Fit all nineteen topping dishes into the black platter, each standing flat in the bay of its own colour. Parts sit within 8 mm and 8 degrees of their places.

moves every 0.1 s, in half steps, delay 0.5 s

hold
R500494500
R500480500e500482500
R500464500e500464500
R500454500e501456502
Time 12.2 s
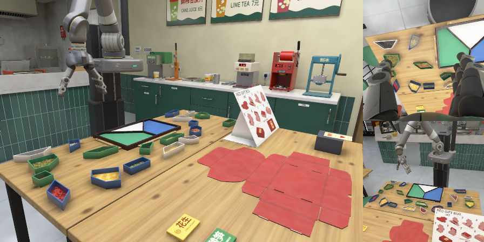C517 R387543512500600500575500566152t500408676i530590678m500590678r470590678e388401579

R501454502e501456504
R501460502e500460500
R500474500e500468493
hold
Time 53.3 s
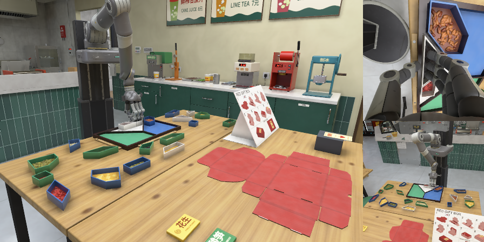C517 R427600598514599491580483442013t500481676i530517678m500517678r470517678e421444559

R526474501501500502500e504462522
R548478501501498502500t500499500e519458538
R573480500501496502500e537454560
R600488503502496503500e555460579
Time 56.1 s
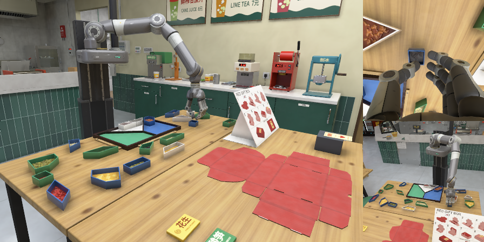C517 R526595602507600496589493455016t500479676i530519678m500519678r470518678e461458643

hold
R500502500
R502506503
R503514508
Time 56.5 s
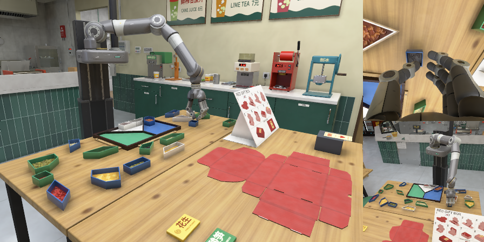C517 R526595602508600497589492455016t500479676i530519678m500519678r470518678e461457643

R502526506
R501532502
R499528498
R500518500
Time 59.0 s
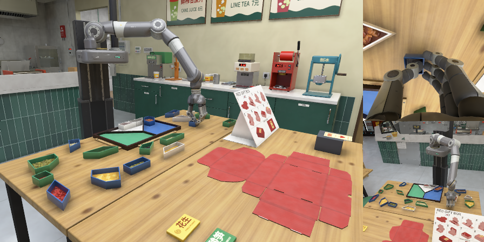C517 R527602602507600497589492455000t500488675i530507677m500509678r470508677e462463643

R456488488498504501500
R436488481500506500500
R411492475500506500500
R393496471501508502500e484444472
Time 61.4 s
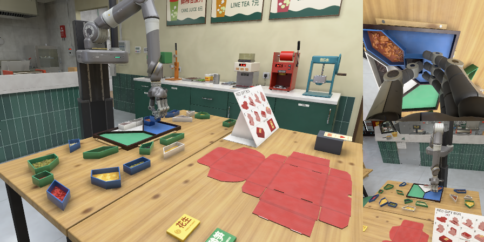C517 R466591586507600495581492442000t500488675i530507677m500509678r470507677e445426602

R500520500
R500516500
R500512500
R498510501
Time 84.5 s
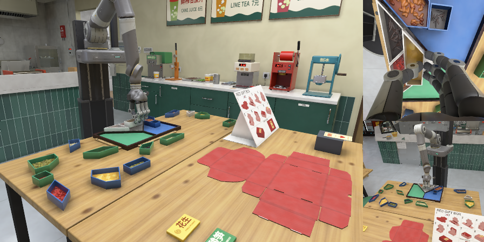C517 R438594572505600497582494442000t500488675i530510678m500509678r470509678e420428566

R498508501
R498506501
R500504500
hold
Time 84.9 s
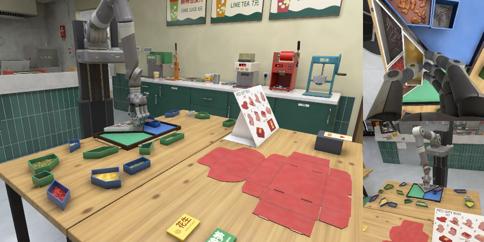C517 R438598572505600497582494442000t500488675i530510678m500509678r470509678e419432563

hold
Rt500508496i500495498m500496498r500496498
Rt500499500i500499500m500499500r500499500
Rt500499500i500502500m500502500r500502500
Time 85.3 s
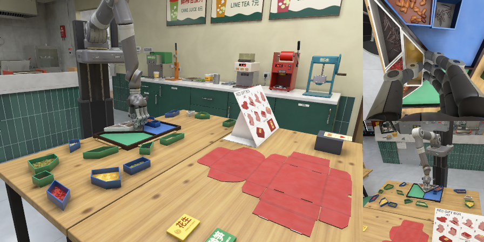C517 R438600572505600497582494442000t500488675i530510678m500509678r470509678e419434562

Rt500498500i500503500m500503500r500503500
Rt500497500i500504500m500504500r500504500
Rt500495500i500505500m500506500r500507500
hold
Rt500496500i500503500
Rt500497500r500501500
hold
Rt500498500
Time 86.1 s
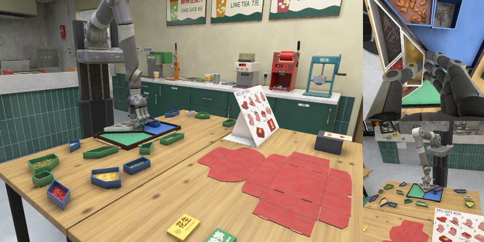C517 R438600572505600497582494442005t500485676i530513678m500513678r470512678e419434562

hold
hold
R500494500t500499501
R500486500t500500501
R500474500t500501500
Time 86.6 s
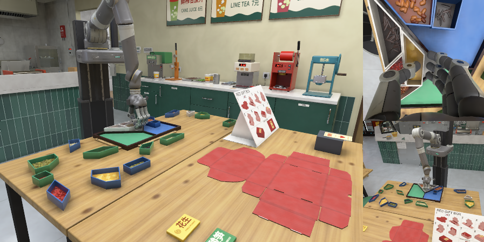C517 R438600572505600497582494442014t500480676i530517678m500517678r470517678e419434562

R499466498t500497500i500505500m500505500r500505500e495466516
R503468490500498500500t500488500i500513500m500513500r500513500
R506476478500494500500t500480500i500518500m500518500r500518500
R513480458501490502500t500480500i500519500m500519500r500519500
R519480436501488502500i500514500m500514500r500514500
R530486410500482500500
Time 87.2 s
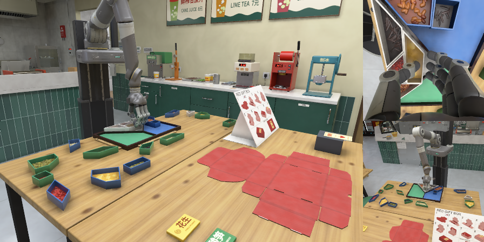C517 R438597572505600497582494442014t500479676i530517678m500517678r470517678e419431564

R534496392501476502500
R537500382501476502500r500501500
R538500381500476503500
R534500382498476501500
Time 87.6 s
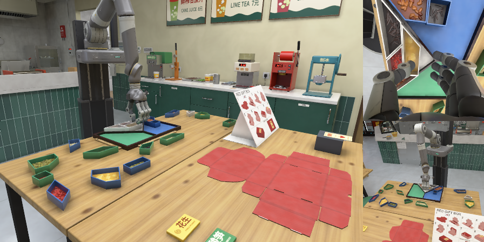C517 R440590565505600497585494447052t500461676i530536678m500536678r470536678e424423573

R535500384498476501500e510554477
R534504382498476501500e507562472
R536508388500476500500e499568466
R531510399500480500500
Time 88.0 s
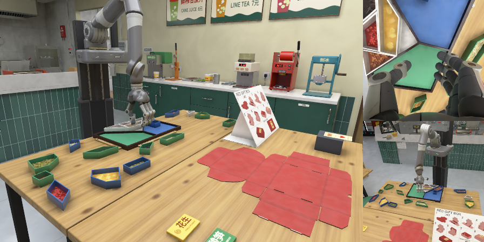C517 R447589542505600499592495462061t500457676i530541678m500541678r470541678e434430578

R524514412497484500500
R519520436497488500500
R515524456499490498500
R509516478
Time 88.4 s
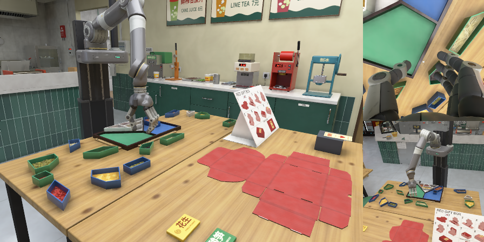C517 R455590516503600500598497480062t500456676i530541678m500541678r470541678e435444572

hold
hold
hold
hold
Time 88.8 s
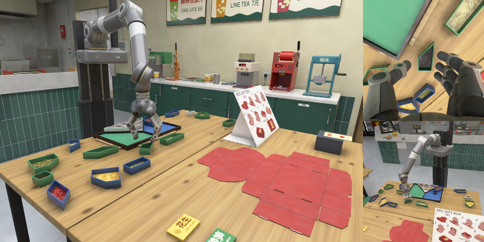C517 R460593499502600501600498492062t500456676i530541678m500541678r470541678e433458565

hold
hold
R500510500
R502520499498500501500
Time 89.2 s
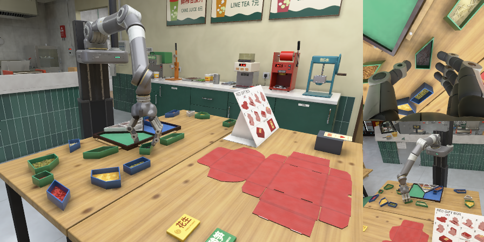C517 R461595498503600501600497493062t500456676i530541678m500541678r470541678e433458565

R502528499
R501528502
R498524501
R500516500
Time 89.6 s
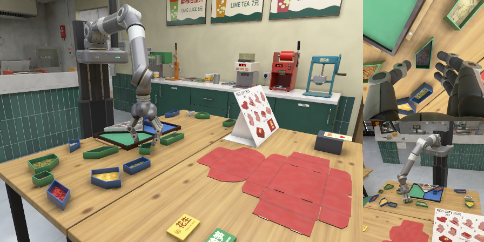C517 R461596497503600500600497493062t500456676i530541678m500541678r470541678e433459565

hold
R500502500
hold
Rt500505500i500496500m500496500r500496500
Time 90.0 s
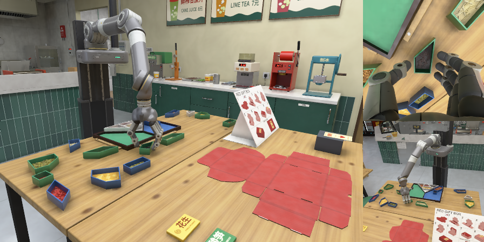C517 R461601497502600500600498493062t500456676i530541678m500541678r470541678e433464564

Rt500512500i500488500m500488500r500488500
Rt500513500i500488500m500488500r500488500
Rt500503499i500499500m500499500r500499500
Rt500505498i500499499m500499499r500499499
Rt500509497i500497499m500497499r500497499
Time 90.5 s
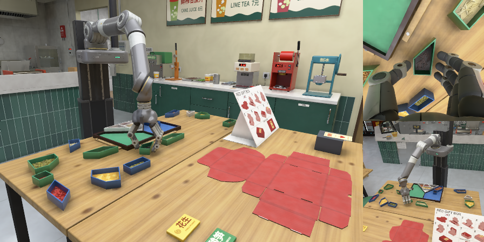C517 R461602497503600500600497493062t500457676i530541678m500541678r470541678e433465564

Rt500510498i500495499m500495499r500494499
Rt500509498i500495499m500495499
Rt500509498i500494499m500494499r500494499
hold
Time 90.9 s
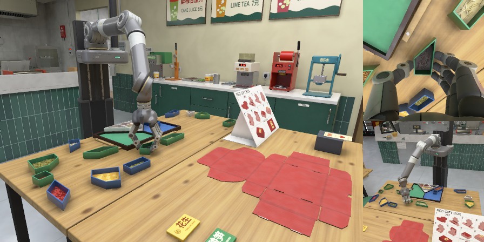C517 R461602497503600500600497493047t500464676i530534678m500534678r470534678e433465564

hold
R500488500
R500472500
R500450500
R498440501
R490454507500502500500
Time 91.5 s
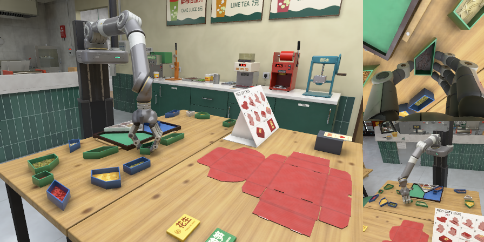C517 R461602497503600500600497493044t500466676i530533678m500533678r470533678e433465564

R479476516500506500500
R463486528500510500500e501460512
R447486540501514502500
R425490554501520502500
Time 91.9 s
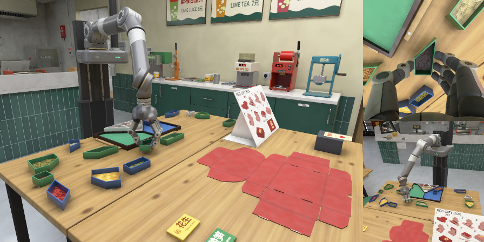C517 R461595497503600499600497493044t500466676i530533678m500533678r470533678e433457565

R408496564502524499500
R400500570503524500500
R400500573501526502500e466450495
R403500573501526502500e457452490
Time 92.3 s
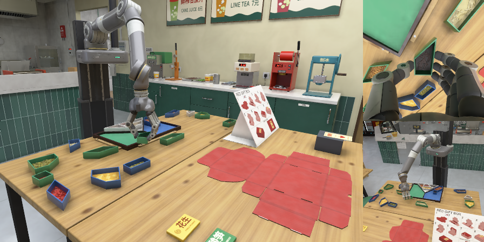C517 R455589502503600499599497488044t500466676i530533678m500533678r470533678e432447568

R403500573501526502500e442456479
R400502570501526502500e431462472
R402504569503524500500e414470462
R413504563502522499500e403480458
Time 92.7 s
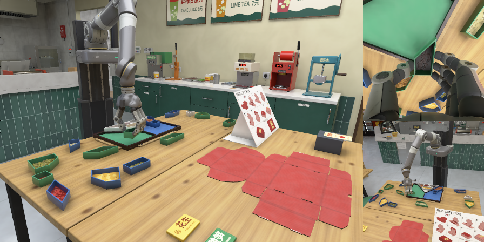C517 R435589516503600499595497470044t500466676i530533678m500533678r470533678e425433567

R427506553500518500500e399488459
R446508541503514500500
R465508526503510500500
R482506513
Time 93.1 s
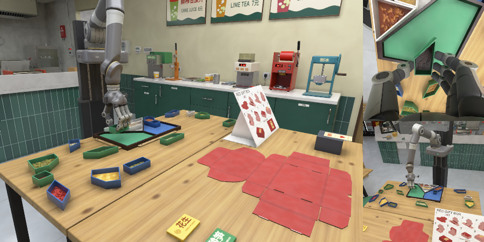C517 R416589530502600498589497454044t500466676i530533678m500533678r470533678e414426563

hold
hold
hold
hold
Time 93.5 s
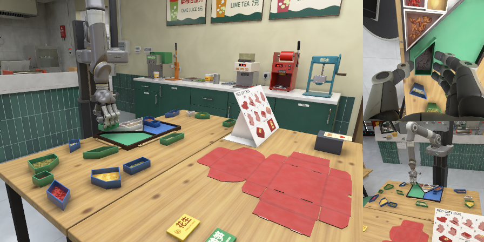C517 R399590542502600498581497441044t500466676i530533678m500533678r470533678e391423553

R500502500499500498500
R500504500498500497500e456508485
R498510501e460512483
R497514500e479516486
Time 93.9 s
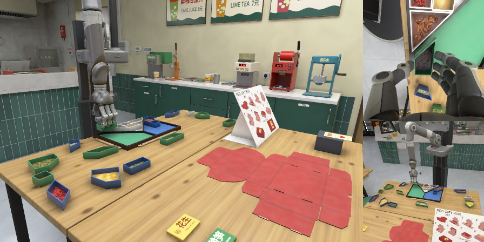C517 R398591543502600499580498440044t500466676i530533678m500533678r470533678e390423553

R502518499e490518487
R503520500e490522487
R498522501e488522487
R497520500499502498500e488522487
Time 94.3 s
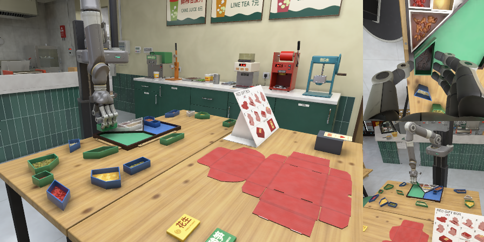C517 R398592543503600498580496440044t500466676i530533678m500533678r470533678e385425551

R497516502e484518489
R495510504e481512492
R492508503e485510494
R496508501e491510494
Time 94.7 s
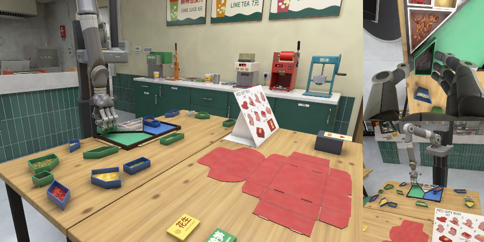C517 R398596543503600498580496440044t500466676i530533678m500533678r470533678e383429548

Re495506496
hold
hold
hold
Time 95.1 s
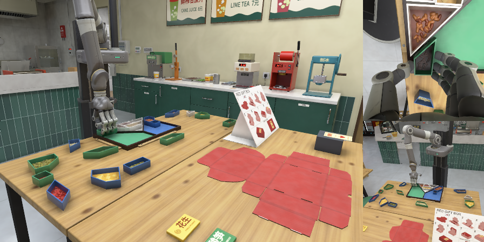C517 R397599544504600497580495440044t500466676i530533678m500533678r470533678e380433546

Rt500507499i500496499m500496499r500495499
Rt500502500i500499500m500499500r500498500
Rt500499500i500501500m500501500r500501500
Rt500498500i500502500m500502500r500502500
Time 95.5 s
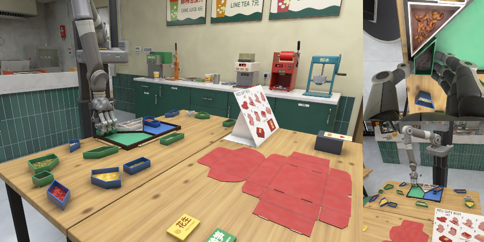C517 R396600544504600497580495440044t500466676i530533678m500533678r470533678e379433545

Rt500497500i500503500m500503500r500504500
Rt500496500i500504500m500504500r500504500
Rm500503500
Rt500497500
hold
R500490500
R501478502
R501466502
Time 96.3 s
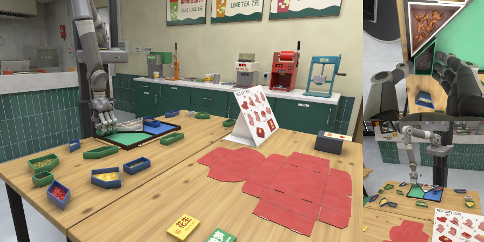C517 R396600544504600497580495440052t500462676i530537678m500537678r470537678e379433545

R498458501
R498462501
R500474500
R500488500
